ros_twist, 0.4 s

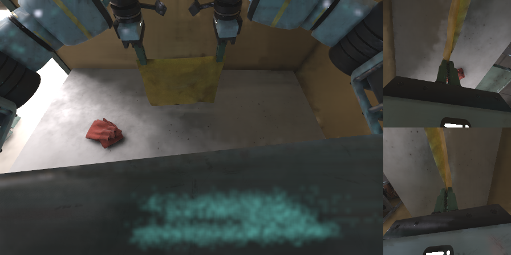R 568 -150 1070, 0 -2 -100, 100 -5 0, 4. L 581 103 1070, -1 -1 -100, -100 4 1, 4. Base. Camera 130 -8 1381, 49 -5 -87, -11 -99 0

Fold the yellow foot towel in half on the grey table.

right_twist: {linear: {x: 0.035, y: 0.054, z: -0.017}, angular: {x: -0.01, y: -0.07, z: 0.13}}
right_gripper: {position: 0.000}
left_twist: {linear: {x: 0.006, y: 0.059, z: -0.016}, angular: {x: 0.00, y: -0.09, z: 0.12}}
left_gripper: {position: 0.000}
cmd_vel: {linear: {x: 0.000, y: 0.000}, angular: {z: 0.000}}
